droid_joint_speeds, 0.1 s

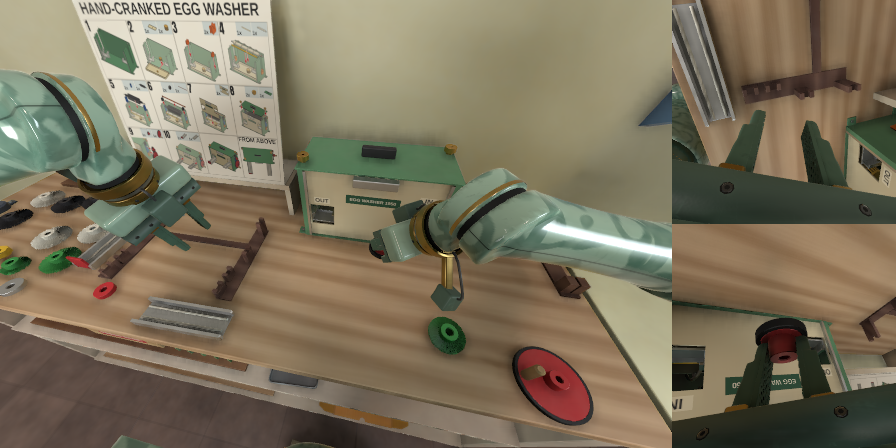R joints 92 32 -76 129 86 -96 89, 479 -21 142, 47 39 -79, -59 81 4, 24. L joints 98 76 -65 138 132 -120 -8, 408 306 174, 25 0 -97, 91 -33 24, 37. Torso joints 219. Base. Head 11 45. Camera 200 16 454, 69 13 -71, 19 -98 0

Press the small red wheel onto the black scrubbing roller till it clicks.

[-0.23, 0.57, 0.43, 0.15, -0.07, 0.60, -0.34, 1.00, 0.00, 0.01, 0.00, 0.00, 0.00, 0.01, -0.01, 0.67, 0.000, 0.000, 0.000, 0.00, 0.00, 0.00]
